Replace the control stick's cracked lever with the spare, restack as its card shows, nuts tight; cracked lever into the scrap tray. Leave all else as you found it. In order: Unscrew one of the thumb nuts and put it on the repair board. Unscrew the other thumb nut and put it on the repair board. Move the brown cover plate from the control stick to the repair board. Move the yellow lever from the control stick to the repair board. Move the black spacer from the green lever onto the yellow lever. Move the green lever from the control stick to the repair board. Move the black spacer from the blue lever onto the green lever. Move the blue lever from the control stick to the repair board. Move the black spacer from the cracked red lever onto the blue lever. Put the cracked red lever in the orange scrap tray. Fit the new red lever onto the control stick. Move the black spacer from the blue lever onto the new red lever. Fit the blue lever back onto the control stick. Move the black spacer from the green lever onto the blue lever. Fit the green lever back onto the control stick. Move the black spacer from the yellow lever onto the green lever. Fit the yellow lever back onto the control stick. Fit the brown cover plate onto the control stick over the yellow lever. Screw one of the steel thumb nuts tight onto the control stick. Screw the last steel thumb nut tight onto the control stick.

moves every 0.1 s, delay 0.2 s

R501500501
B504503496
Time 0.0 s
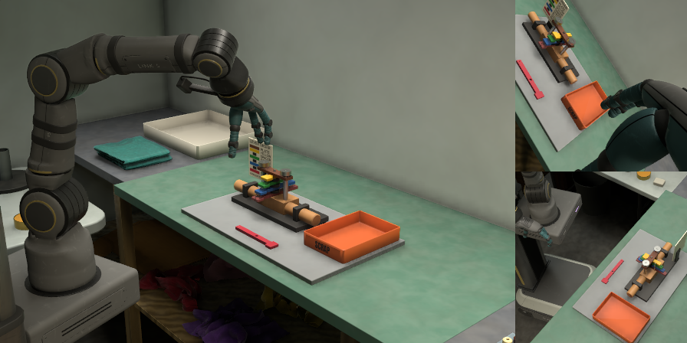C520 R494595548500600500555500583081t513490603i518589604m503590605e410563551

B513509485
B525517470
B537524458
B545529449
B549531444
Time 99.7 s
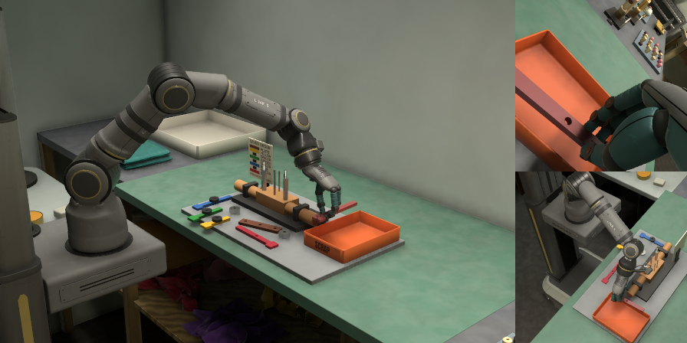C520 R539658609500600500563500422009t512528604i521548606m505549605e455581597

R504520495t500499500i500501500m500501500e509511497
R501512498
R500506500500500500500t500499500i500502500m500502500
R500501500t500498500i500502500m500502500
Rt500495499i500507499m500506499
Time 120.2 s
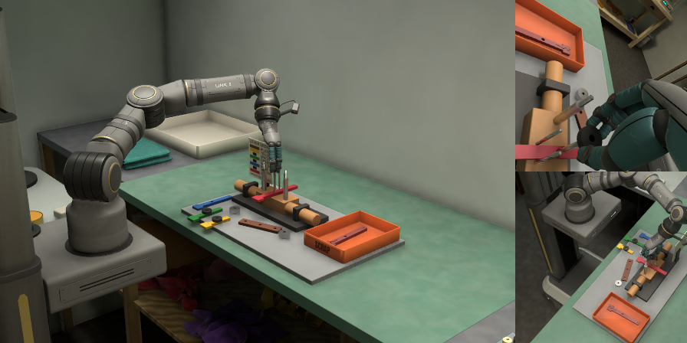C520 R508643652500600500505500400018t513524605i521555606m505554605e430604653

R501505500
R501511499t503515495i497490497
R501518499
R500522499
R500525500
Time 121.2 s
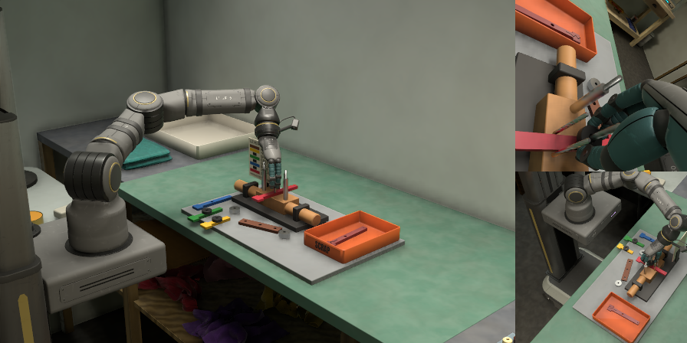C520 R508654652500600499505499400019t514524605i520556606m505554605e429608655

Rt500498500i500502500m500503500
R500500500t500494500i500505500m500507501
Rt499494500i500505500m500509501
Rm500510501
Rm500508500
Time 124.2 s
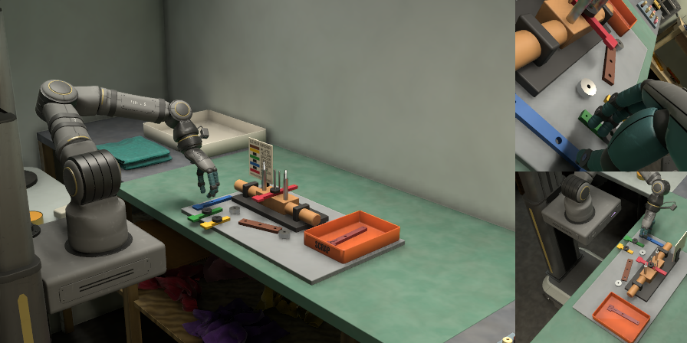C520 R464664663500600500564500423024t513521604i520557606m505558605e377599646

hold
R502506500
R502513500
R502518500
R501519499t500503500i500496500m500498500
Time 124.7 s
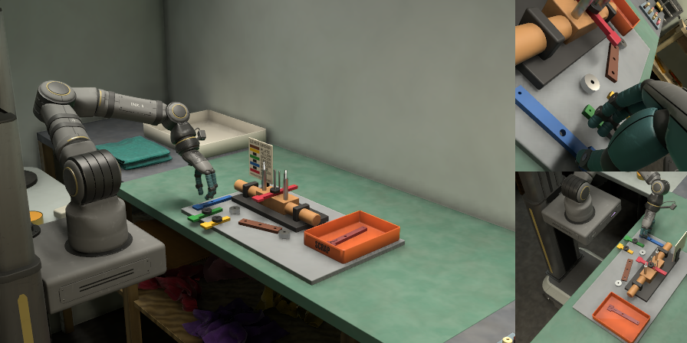C520 R464666663500600500564500423024t513521604i520557606m505558605e377600646

R501513499t500505500i500494500m500496500
R501508499i500494500m500496500
Rt500504500i500494500m500495500
Rt500504500i500494500m500495500
Rt500502500m500495500
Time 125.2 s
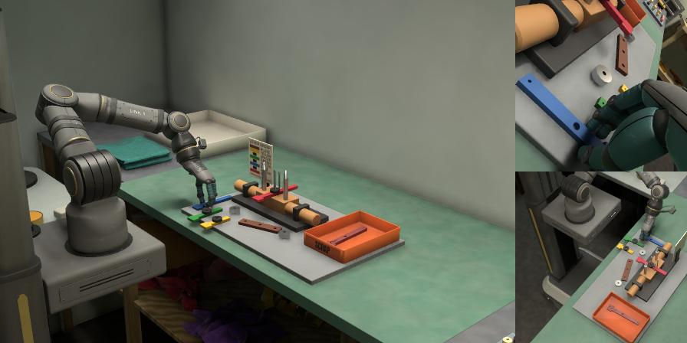C520 R464671663500600500564500423015t513526604i520552606m505554605e378602647

Rt500499500i500499499m500495500
Rt500505498i499495498m500499499
Rt501514496i499492497m500497498
Rt502521493i498489497m500494497
Rt503522492i498489496m500492496
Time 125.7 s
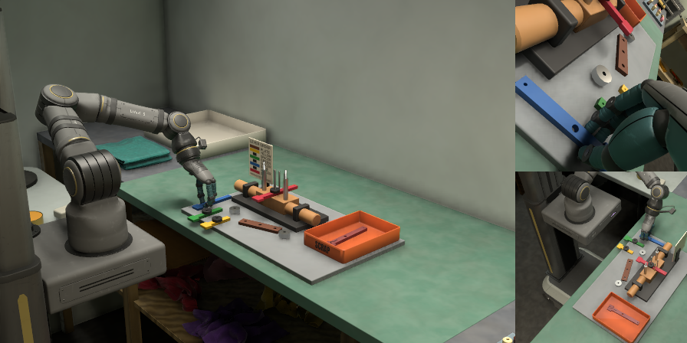C520 R464671663500600500564500423011t512526604i520548606m505550605e378602647

Rm499491496
Ri497489495
R501497500
R501490500
R505478497
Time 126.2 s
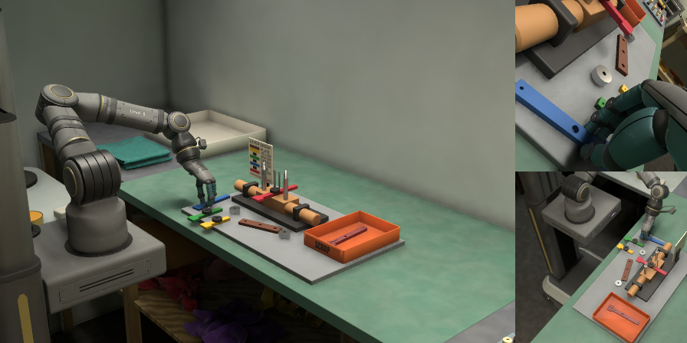C520 R464671663500600500564500423009t512528604i520548606m505550605e378602647

R510465492500501500500
R517454486500503500500
R522446482500504500500
R525441480500504500500
R527439479499504500500
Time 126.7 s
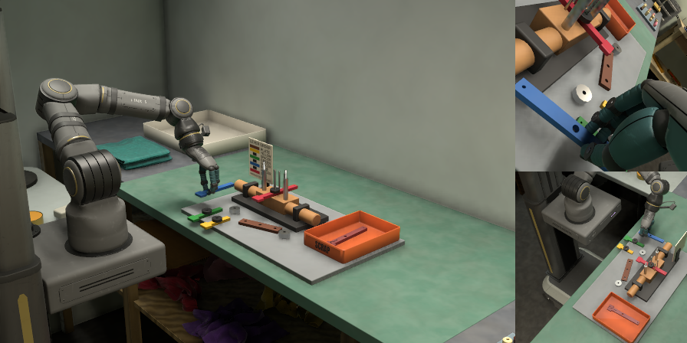C520 R467659660500600500563500422009t512528604i520548606m505550605e379598646

R533444479499504500500
R541454480499505500500
R551471483500505500500
R559489486500505500500
R561503489500504500500
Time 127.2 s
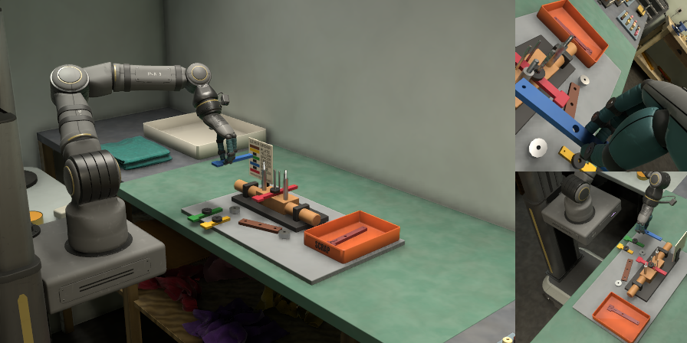C520 R480636652500600500557500418009t512528604i520548606m505550605e388590645

R556510492500503500500
R544513494
R529513497
R516511498501501499500
hold
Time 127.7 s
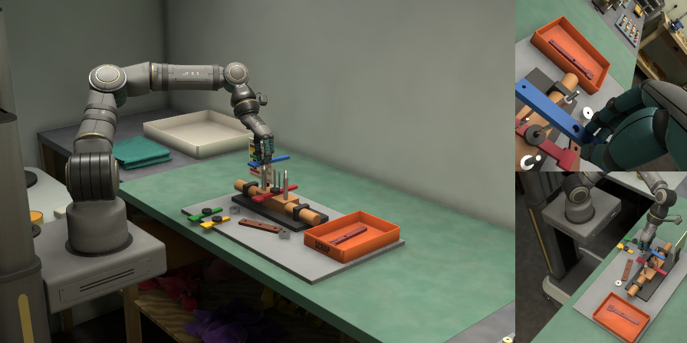C520 R503638648499600499553500415009t512528604i520548606m505550605e411591650

R503503499
R502500500500500500500
R501500500
hold
Rt505520492i498489496
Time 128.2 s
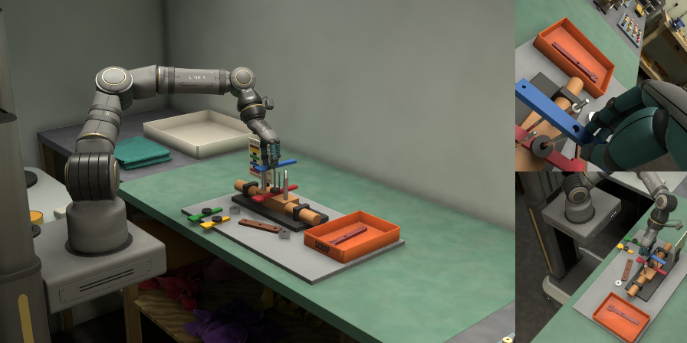C520 R505640648500600500552500415009t512528604i520548606m505550605e413592651

R500502500500498500500
R500505500500496500500
R501505500
R501505499
R501503499
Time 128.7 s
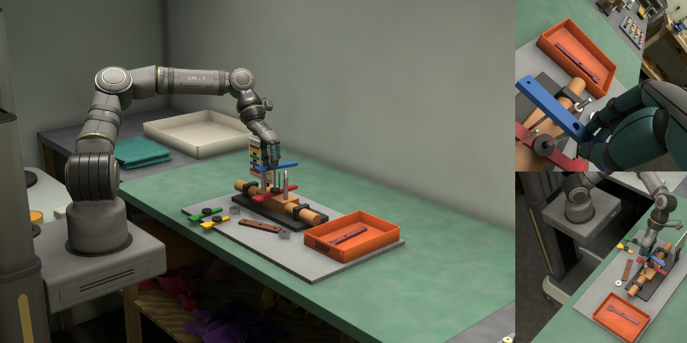C520 R505641648500600500555500417009t514528604i519549606m505549605e412592651

R500502499t502519493i498487495
hold
R500501501
hold
R501501501
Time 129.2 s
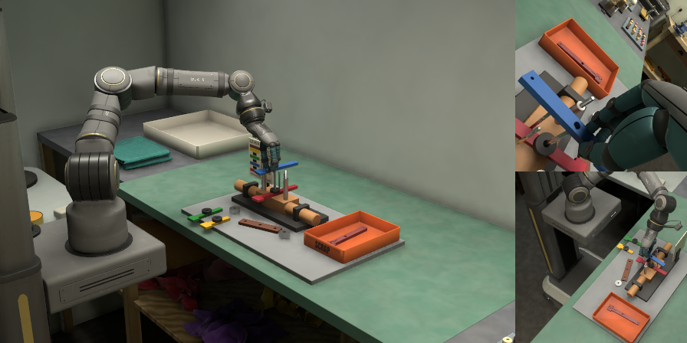C520 R505642648500600500556500417009t514528604i519549606m505549605e412592651

R501502500
R501502499t501519492
hold
hold
hold
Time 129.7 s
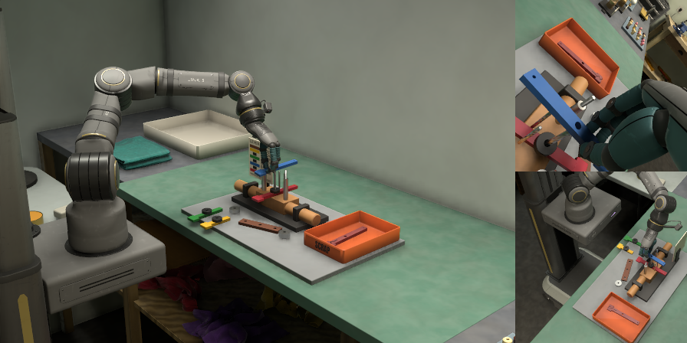C520 R505642648500600500555500417009t513528604i519549606m505550605e412593651

R501498500
R501496500
R501493499
R501493499
R501494499
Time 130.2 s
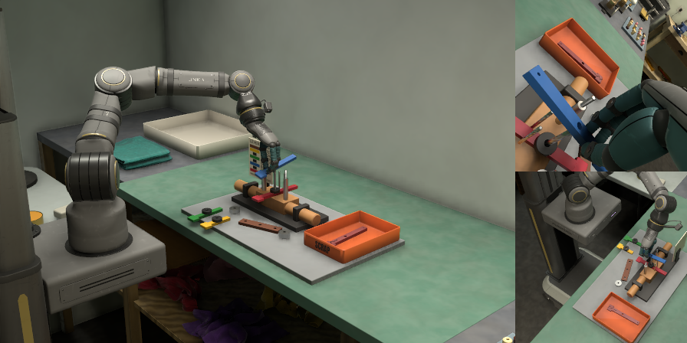C520 R505642648500600500556500417008t512529604i520549606m505549604e412592651

hold
hold
hold
hold
R495497501
R489495504500499500500
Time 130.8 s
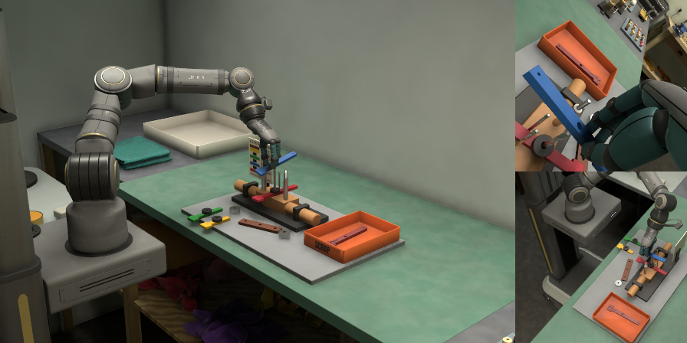C520 R505640648500600500556500417007t512529604i520549606m505549604e412592651

R478492508
R468492512500498500500
R458500515500498500500
R452511516500498500500
R452526516500498501500
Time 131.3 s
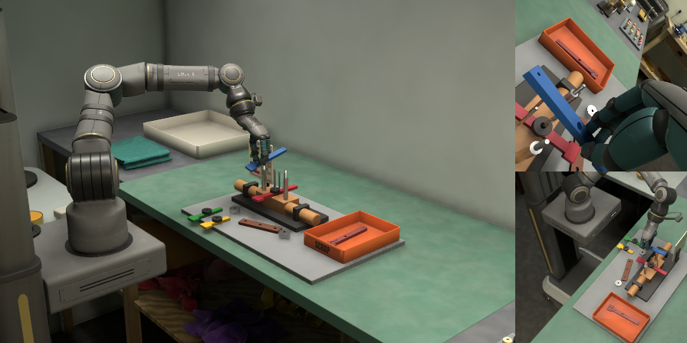C520 R495638652500600500557500418007t512529604i520549606m505549604e403590649

R454537515500498501500
R458543514500498501500
R460546513500498500500
R462546513500498500500
R463545512500498500500
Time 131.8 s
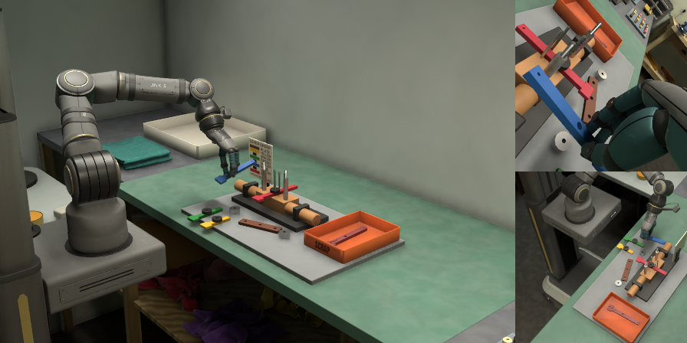C520 R478650658500600500559500420007t512529604i520549606m505549604e389593648

R470539510500498501500
R479534507t502514495i499490496m500495497
R489526504t501505499i500496499m500498499
R495519501t500499500i500501500m500501500
R499511500t500499500i499501500m500501500
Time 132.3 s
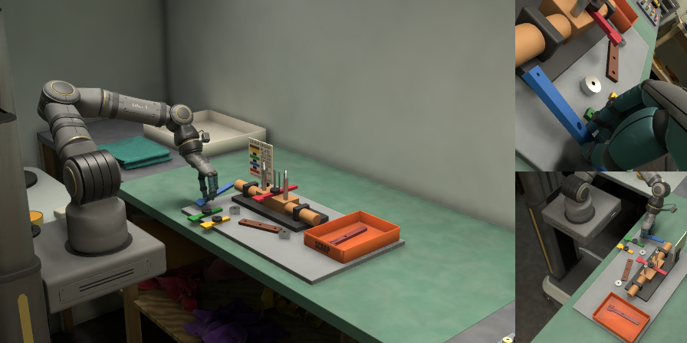C520 R464668662500600499561500421008t512528604i520549606m505549604e379600647

Rt500498500i499504500m500503501
Rt500498500i499504500m500504501
Rt500495500i500509500m500507501
Rt501494500
Rt501496500i501508499
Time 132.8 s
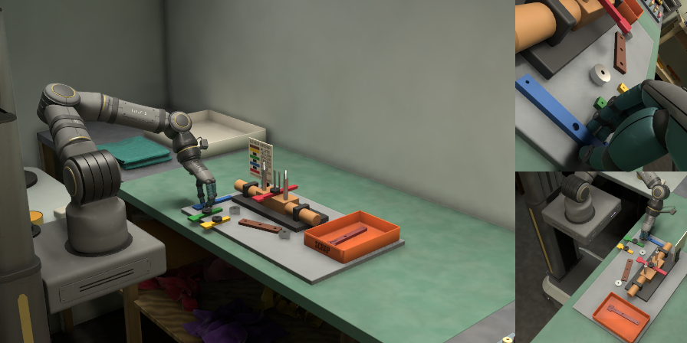C520 R464671663500600500561500421014t512525604i519552606m505552605e379601648

Rt501499500
hold
Ri500499501
Ri500498501m501501500
Ri500497500
hold
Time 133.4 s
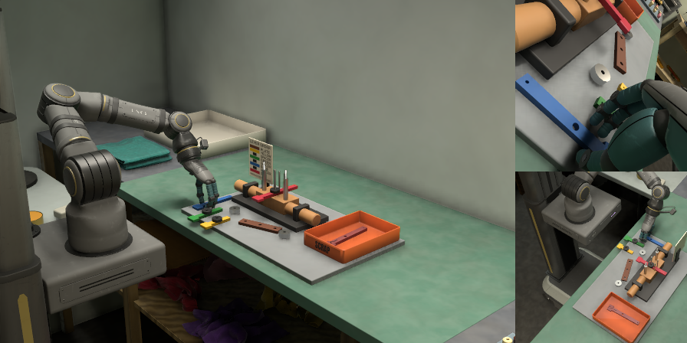C520 R464671662500600500561500421025t513521604i520560605m505557605e379601648

hold
R501494500
R501487500500499500500
R501481500500498500500
R501481500
R500486500500498500500
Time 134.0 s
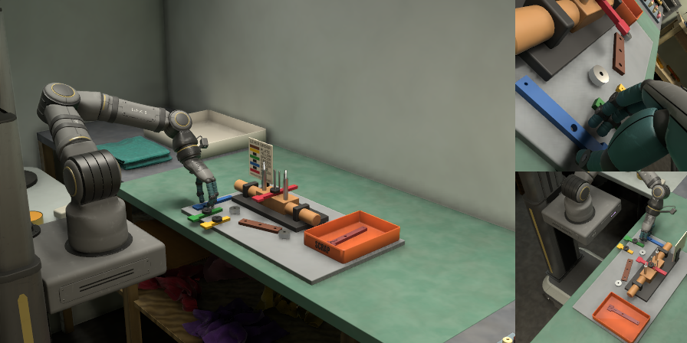C520 R464670663500600500562500421024t513521604i520557605m506558605e379601647

hold
hold
hold
hold
R502506500
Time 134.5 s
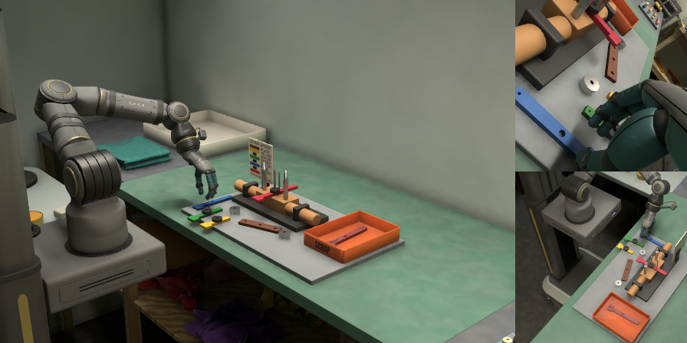C520 R464665663500600500564500423024t513521604i520557605m506558605e378598646

R502513500
R502518500
R501518499t500502500i500498500m500497500
R501514499t500504500i500496500m500495500
Rm500495500
Rt500503500i500496500m500495500
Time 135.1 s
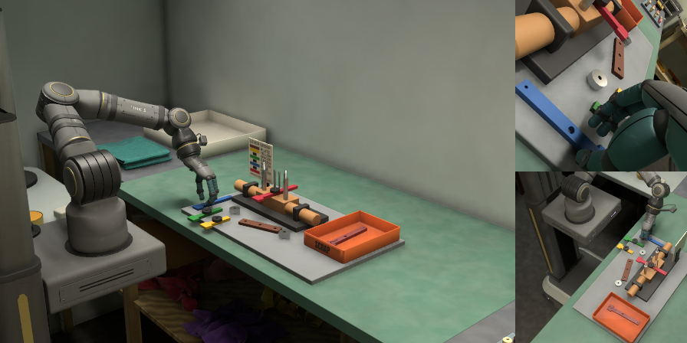C520 R464669663500600499564500423023t513521604i520557605m506557605e378600647

Rt500503500i500496500m500495500
Rt500503500i500496500m500495500
Rt500503500i500496500m499495500
Rt500499500i500496500m499500500
Rt500501500i499500500m500499499
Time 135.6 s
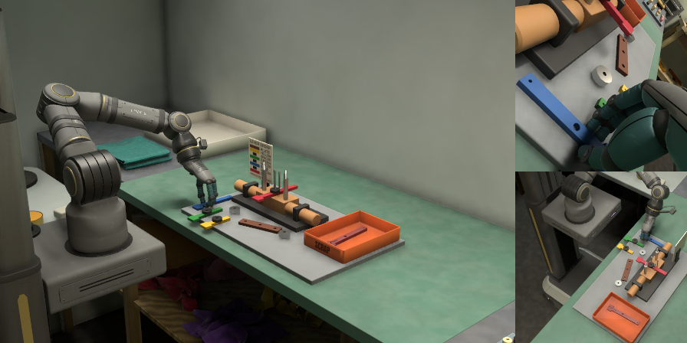C520 R464671663500600499564500423013t513525604i520551605m506550606e379601647

Rt500509498i499498499m500496498
Rt501517495i499494498m500492497
Rt502521492i499491496m499490495
hold
R501497499i498491496m499489495
